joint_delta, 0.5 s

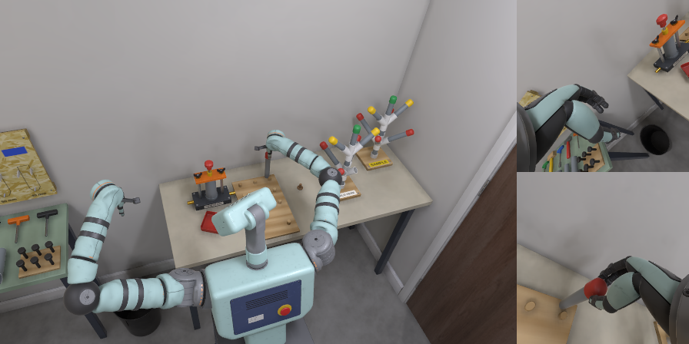R joints 99 59 -72 72 90 -84 83, 717 -271 168, 2 2 -100, 94 -33 1, 22, tips 13 22 104, 20 59 105, 5 54 105. L joints 68 126 -22 113 142 -90 53, 419 383 362, 0 0 -100, -100 0 0, 40, tips 12 -13 105, 20 -66 106, 5 -65 105. Torso joints 149. Base. Camera -509 231 1417, 65 -24 -72, -31 -95 3

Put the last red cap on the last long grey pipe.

R489497498499489512500478t504534484i498479493m500484493 L497497504498499498502501t500500500i500499500m500500500 B500500500
